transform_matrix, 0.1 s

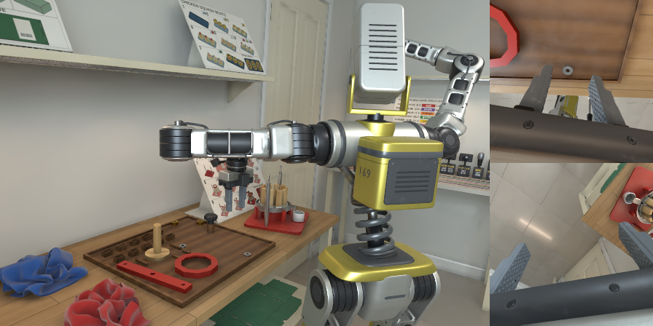R 378 -244 518, 0 0 -100, 0 100 0, 110. L 274 320 161, 0 -1 -100, 49 -87 1, 46. Base. Camera -788 583 522, 95 -26 -20, -26 -97 4
right matrix: -1.000 0.000 0.000 0.378 0.000 1.000 0.001 -0.244 0.000 0.001 -1.000 0.518; gripper: 0.110
left matrix: 0.870 0.494 0.004 0.274 0.494 -0.870 -0.007 0.320 0.000 0.008 -1.000 0.161; gripper: 0.046
base: 0.000 0.000 0.000

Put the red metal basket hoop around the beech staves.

right matrix: -1.000 0.000 0.001 0.378 0.000 1.000 0.000 -0.244 -0.001 0.000 -1.000 0.518
left matrix: 0.861 0.508 0.000 0.238 0.508 -0.861 -0.002 0.365 -0.001 0.002 -1.000 0.133
